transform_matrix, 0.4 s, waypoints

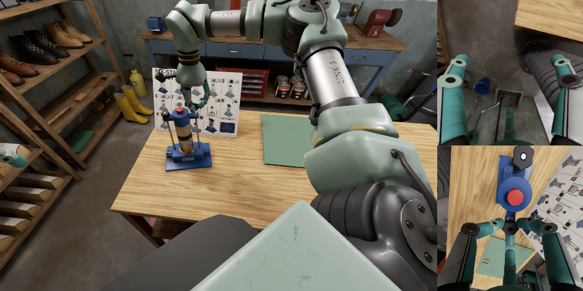R 558 -270 277, 0 0 -100, 68 -74 0, 23, tips 0 -19 146, 18 11 146, -16 9 146. L 438 216 395, 0 0 -100, 0 -100 0, 142, tips 0 82 147, 71 -41 147, -71 -41 147. Base. Head -35 48. Camera 92 -45 641, 55 -38 -74, -57 -82 0
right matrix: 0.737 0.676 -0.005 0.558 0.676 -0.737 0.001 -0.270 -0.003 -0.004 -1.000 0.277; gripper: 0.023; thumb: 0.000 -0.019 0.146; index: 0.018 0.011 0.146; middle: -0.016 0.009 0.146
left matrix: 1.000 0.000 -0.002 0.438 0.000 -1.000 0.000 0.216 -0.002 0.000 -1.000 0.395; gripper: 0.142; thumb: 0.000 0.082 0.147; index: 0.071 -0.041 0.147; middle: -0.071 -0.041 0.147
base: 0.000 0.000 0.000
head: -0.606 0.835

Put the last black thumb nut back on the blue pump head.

right matrix: 0.737 0.676 -0.004 0.559 0.676 -0.737 0.001 -0.269 -0.002 -0.004 -1.000 0.269; gripper: 0.008; thumb: 0.000 -0.003 0.138; index: 0.001 -0.001 0.136; middle: 0.002 -0.004 0.135
left matrix: 1.000 0.000 -0.001 0.439 0.000 -1.000 0.000 0.216 -0.001 0.000 -1.000 0.395
